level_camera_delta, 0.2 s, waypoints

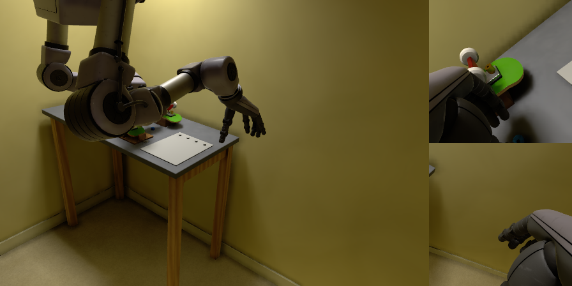R 96 342 795, 0 100 0, 76 0 65, 96, tips 15 -12 123, 26 105 124, 5 106 125, -16 106 122, -40 102 103. L -249 509 1299, 0 100 0, -59 0 -81, 27, tips 15 -26 124, 22 -68 125, 5 -68 125, -11 -40 66, -27 -37 59. Base. Camera 1348, 4 43 90, 100 -8 0

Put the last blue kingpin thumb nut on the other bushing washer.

R500500500t500500500i500500500 L499505500500500500501t500500500i500500500m500500500r500500500l500500500
